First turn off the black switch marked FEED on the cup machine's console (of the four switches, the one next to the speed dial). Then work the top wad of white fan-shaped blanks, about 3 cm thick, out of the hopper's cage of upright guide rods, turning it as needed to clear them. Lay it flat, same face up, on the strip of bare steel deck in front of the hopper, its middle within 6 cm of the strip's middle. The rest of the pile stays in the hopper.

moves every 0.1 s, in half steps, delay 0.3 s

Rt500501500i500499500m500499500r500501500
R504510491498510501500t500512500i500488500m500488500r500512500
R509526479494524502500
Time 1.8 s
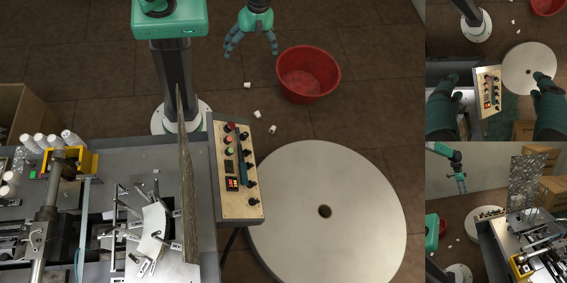C565 R529660403500600500600500509126t518426647i518574647m482574647r482426647e478567450

R512538468492534502500t500510499i500490499m500489499r500511499
R514542465492536500500t500507499i500490499m500490499r500510499
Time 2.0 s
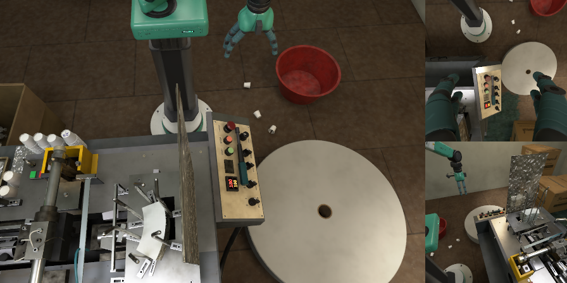C565 R529660403500600500600500508126t518427647i518573647m482573647r482427647e478567450

R514542465492538500500t500506500i500489500m500489500r500511500
R512540468492538500500t500505500i500488500m500488500r500512500
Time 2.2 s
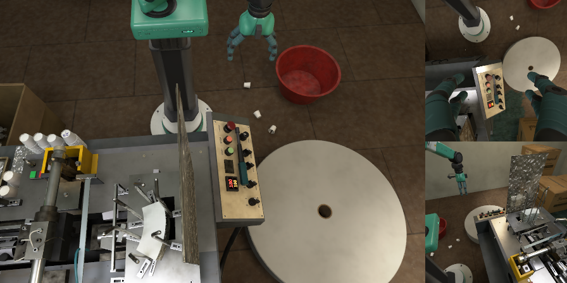C565 R530664400499600497600501498109t518437647i518562647m482562647r482438647e480568449

R514540467490536501500t500506500i500488500m500488500r500512500
R514540465490536501500t500507500i500488500m500488500r500512500
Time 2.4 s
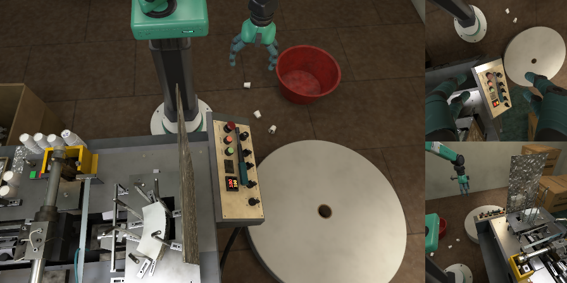C565 R531668397498600495599501484099t518442646i518557646m482557646r482443646e482570446

R514540467492536502500t500508500i500488500m500488500r500512500
R512540468492538502500t500509500i500488500m500488500r500512500
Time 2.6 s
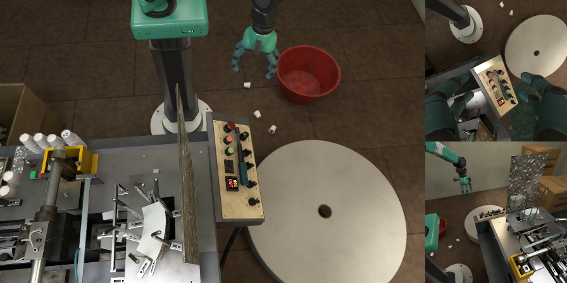C565 R533673393497600492596500471089t518445647i518550647m482549647r482451647e485573444

R512540466490538501500t500509500i500488500m500488500r500512500
R514540465490536501500t500509500i500488500m500488500r500512500
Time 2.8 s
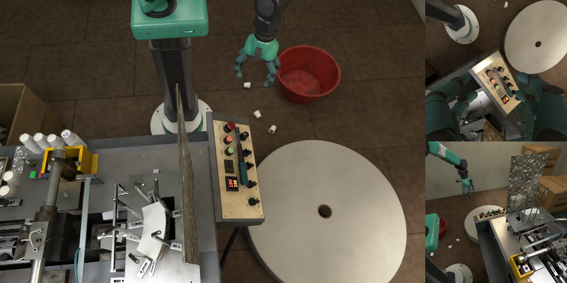C565 R534677389496599489591500458077t518449646i518543647m482542647r482458647e488575441

R514540465492536500500t500512500i500488500m500488500r500512500
R514542467492536500500t500512500i500490500m500493500r500507500
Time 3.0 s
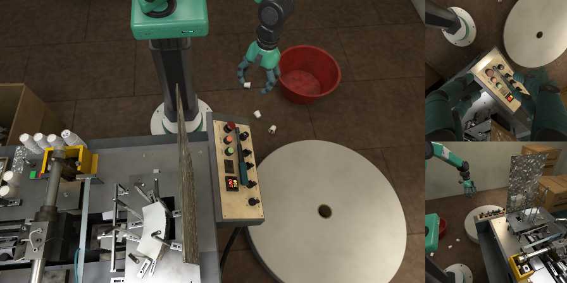C565 R535681386493599488584499446064t518455646i518536647m482535647r482465647e492578438

R514540467490536501500t500512500i500495500m500495500r500505500
R514540467490538501500t500512500i500496500m500496500r500504500
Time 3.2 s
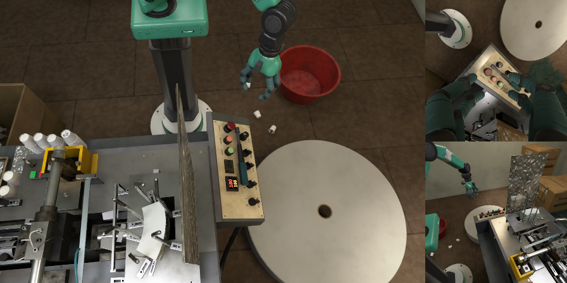C565 R537685382491598485576497435052t518461647i518529647m482528647r482472647e495582435

R514540465492538502500t500503499i500493498m500493498r500507498
R514542465492538502500t500512496i500478492m500478492r500522492
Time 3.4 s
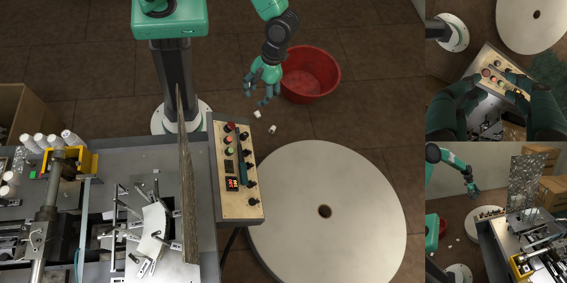C565 R538690378489598484567495426037t518469647i518522647m482523647r482477647e498585432

R512540466492536500500t500504499i500495498m500494498r500506498
R514540467490536501500t500513497i500487495m500487495r500513495
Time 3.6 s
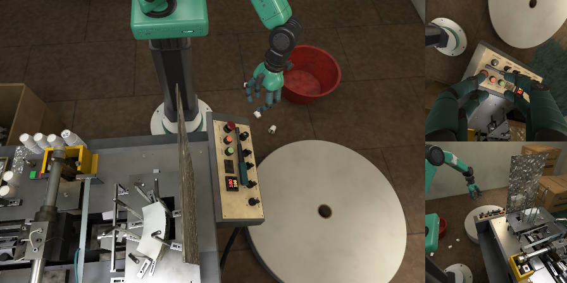C565 R539694375486597482556493417028t518476647i518521647m482521647r482479647e501590429

R514540465490536501500t500498502i500512504m500512504r500488504
R514542465492538500500m500511504r500489504
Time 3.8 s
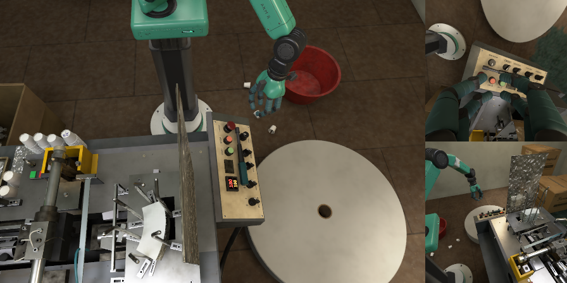C565 R541698371483597482544491411012t518481644i518509643m482510643r482490643e504595426

R514542465492538500500
R514540465490536503500
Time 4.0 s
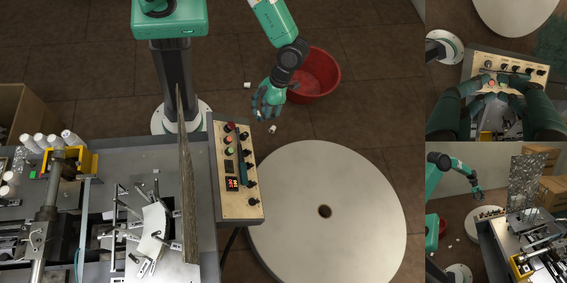C565 R542702368480596481532488406005t518486644i518507642m482507642r482493642e507600423

R514540465490536503500i500502501
R514540465492536500500
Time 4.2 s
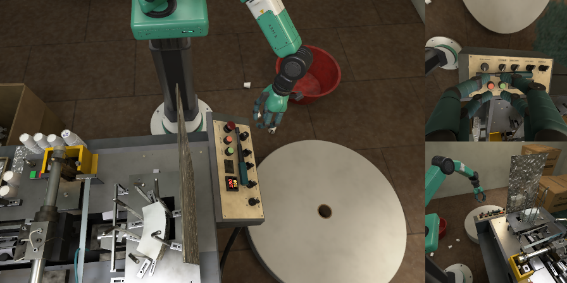C565 R543707364477596482519486403019t518481646i518517645m482517646r482483646e510606421

R513542463492538500500
R516542465492536500500
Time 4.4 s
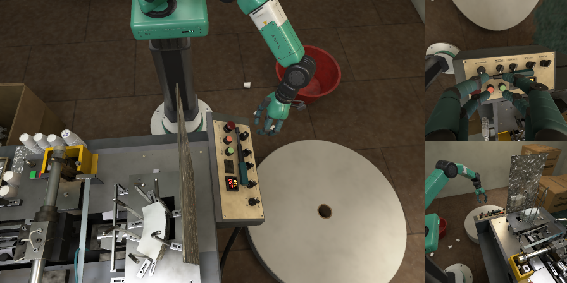C565 R545711360474595482506483402022t518480646i518519646m482519646r482481646e512613418

R516542465490536503500
R514538465490536503500
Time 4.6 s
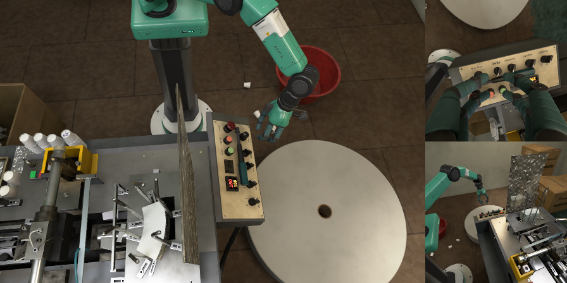C565 R546715357471594483493480402023t518480646i518520647m482519646r482481646e515620415

R510530475492528500500
R505516486
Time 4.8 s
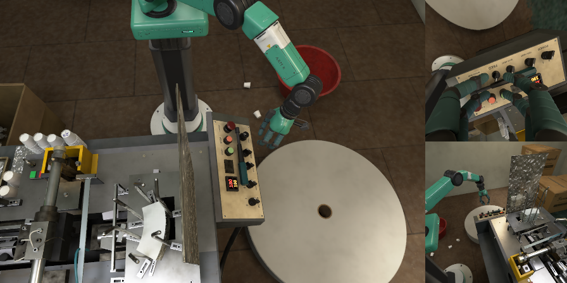C565 R547719353469594484480477405023t518480646i518520647m482519646r482481646e516630412

hold
R500498500500500500500
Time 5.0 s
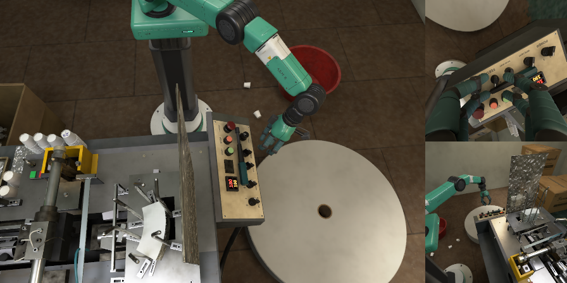C565 R548723350465593486468474409023t518480646i518520647m482519646r482481646e518642410

hold
hold
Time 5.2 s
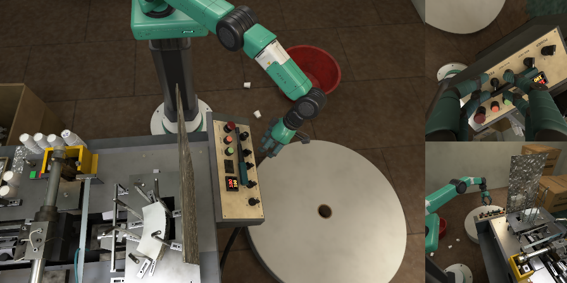C565 R549725349465593486465473410023t518480646i518520647m482519646r482481646e518647409

hold
R487524499
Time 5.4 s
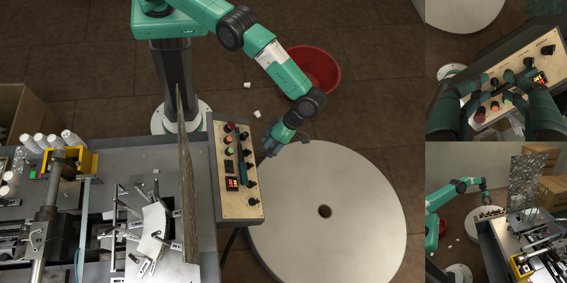C565 R549724349465593486465473410023t518480646i518520647m482519646r482481646e518648409

R473548499
R467560498
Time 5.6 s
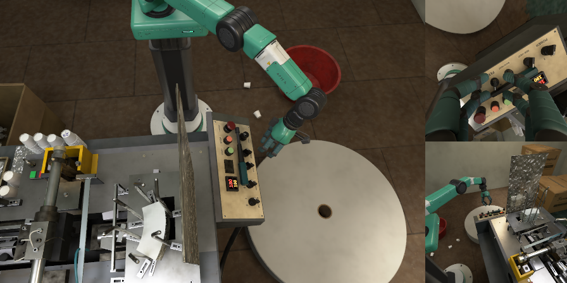C565 R549724349465593486465473410023t518480646i518520647m482519646r482481646e518648409

R471554499
R477546500
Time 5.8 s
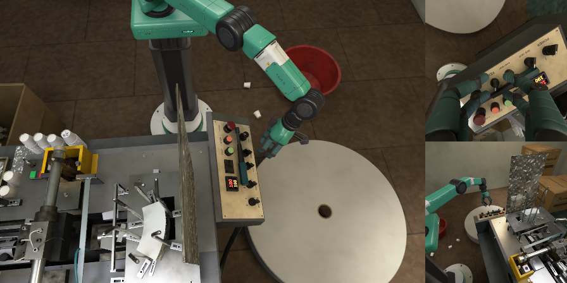C565 R547728349465593486465473410023t518480646i518520647m482519646r482481646e518648409

R483534498
R491518498
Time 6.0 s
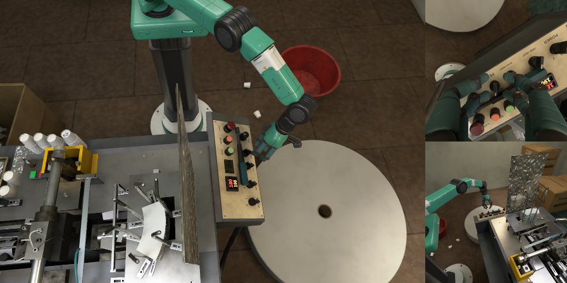C565 R544734349465593486465473410023t518480646i518520647m482519646r482481646e517647408

hold
hold
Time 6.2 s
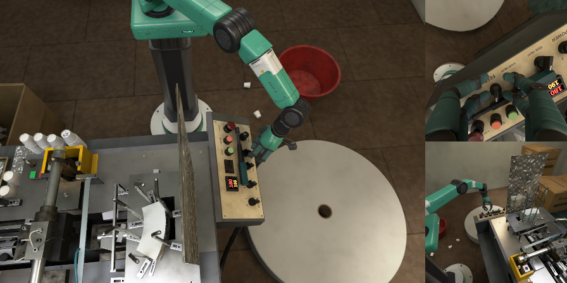C565 R542737349465593486465473410023t518480646i518520647m482519646r482481646e516648407

R500500500t500504500i500495500m500495500r500505500
hold
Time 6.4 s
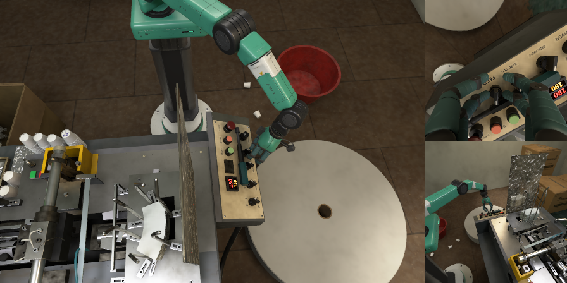C565 R541740348465593486465473410023t518480646i518520647m482519646r482481646e516648407

Rt500504500i500495500
Rt500504500i500494500m500495500r500505500
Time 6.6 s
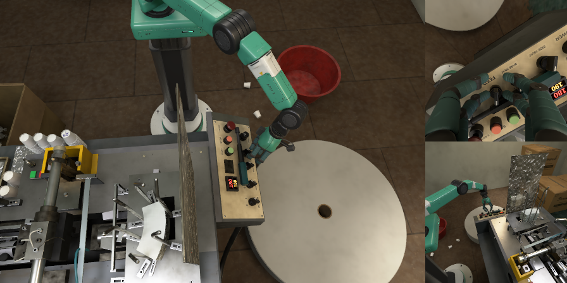C565 R541740348465593486465473410023t518480646i518520647m482519646r482481646e516648407

Rt500504500i500495500m500495500r500505500
Rt500504500i500494499m500495500r500505500
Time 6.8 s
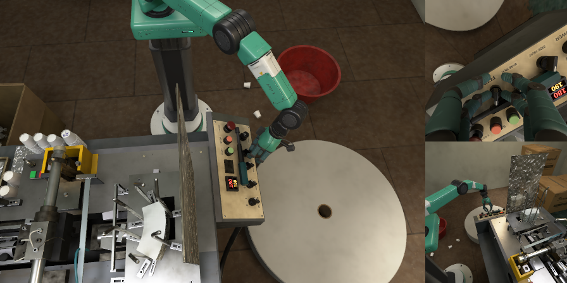C565 R541740348465593486465473410016t518484646i518516647m482516646r482484646e516648407

Rt500504501i500494500m500495500r500505500
Rt500504500i500495500m500495500r500500499
